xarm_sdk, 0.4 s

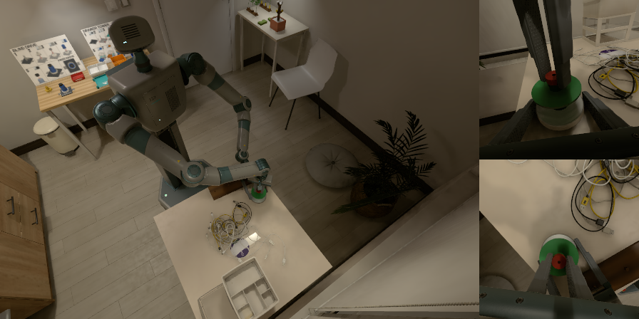R 649 103 82, 0 0 -100, -91 -42 0, 29. L 645 105 20, 81 -39 -44, -43 -90 0, 99. Base. Camera 956 -408 1290, -37 42 -83, 77 64 -2
right.set_servo_cartesian([648.8, 103.2, 82.3, 180.0, 0.0, -65.1])
right.set_gripper_position(191)
left.set_servo_cartesian([645.4, 105.0, 19.7, 179.7, -64.0, -25.1])
left.set_gripper_position(655)
base.move(0.0, 0.0, 0.0)

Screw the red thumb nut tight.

right.set_servo_cartesian([649.0, 103.9, 83.1, 180.0, -0.2, -124.7])
right.set_gripper_position(2)
left.set_servo_cartesian([645.5, 104.9, 19.5, 179.5, -64.0, -24.8])
left.set_gripper_position(588)
base.move(0.0, 0.1, 0.0)
